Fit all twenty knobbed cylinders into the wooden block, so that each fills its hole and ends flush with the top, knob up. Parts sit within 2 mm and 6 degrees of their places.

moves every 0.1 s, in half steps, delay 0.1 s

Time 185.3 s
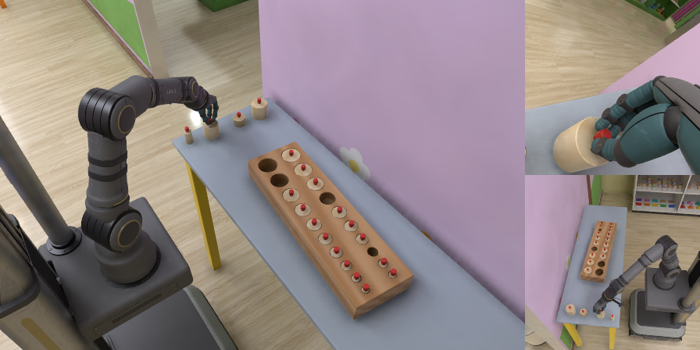C547 R450716509500600500544500590006t513529604i521548606m506549606e418635416

R563426425500520500500
R578438406500524500500
R590456395500526500500
R595468389500528500500
R596476387500528500500
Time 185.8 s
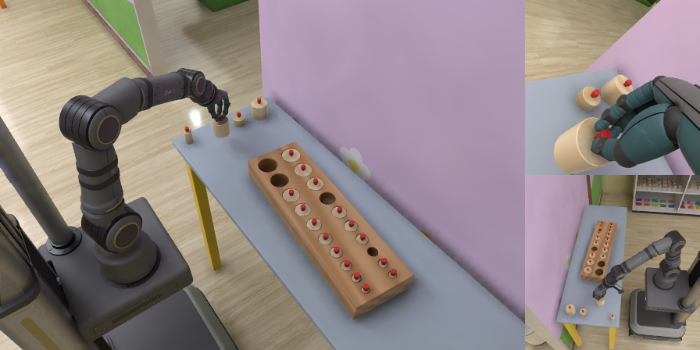C547 R463703493500600501555500583006t513529604i520547606m505548605e412632405

R597480386498530499500
R597482386498530499500
R597484386498530499500
R597484386500530500500
R597486386499528502500
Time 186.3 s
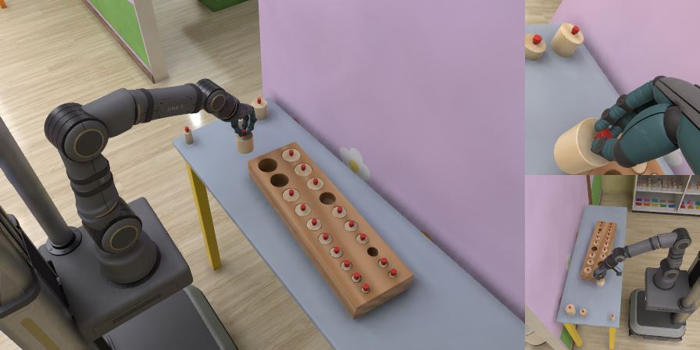C547 R482700471501600500571499571005t513529604i520547606m505548605e409631399

R596490387499528502500
R591496394500528500500
R576508412500522500500
R557520436498518499500
R534520461
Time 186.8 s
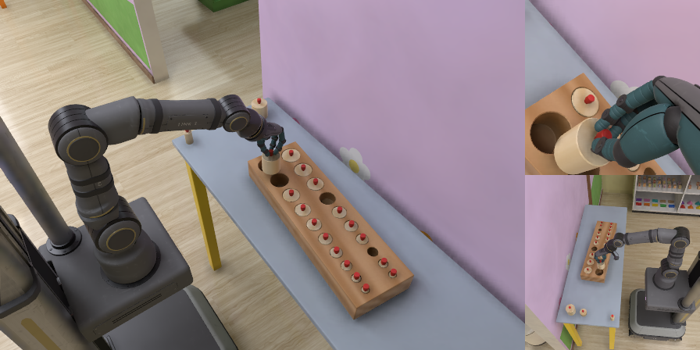C547 R499699451500600501582500557005t513529604i520547606m505548605e412631399

hold
hold
Rt499504499m500497499
Ri499498499m500498499
hold
